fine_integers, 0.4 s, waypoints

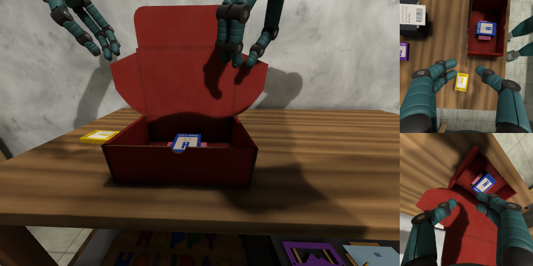R 389 -205 199, 22 13 -97, -28 96 6, 36, tips 0 -27 145, 12 26 146, -12 26 146. L 569 14 219, -18 -39 -90, -91 42 0, 35, tips 0 27 145, 12 -26 146, -12 -26 146. Base. Head -24 25. Camera 185 -37 178, 83 -37 -42, -41 -91 0
38940,-20471,19884,-4038,28719,1417,3595,0,-2689,14498,1151,2605,14603,-1152,2627,14615,56877,1391,21898,14734,-23161,3376,3527,0,2686,14544,1152,-2551,14641,-1151,-2551,14640,0,0,0,-4172,4301

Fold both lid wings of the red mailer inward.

39258,-25803,22907,-9694,26644,2430,3622,0,-2787,14495,1152,2599,14709,-1151,2612,14721,56868,1379,21909,14737,-23170,3367,3562,0,2646,14500,1151,-2605,14636,-1152,-2606,14636,-12,0,0,-4172,4295
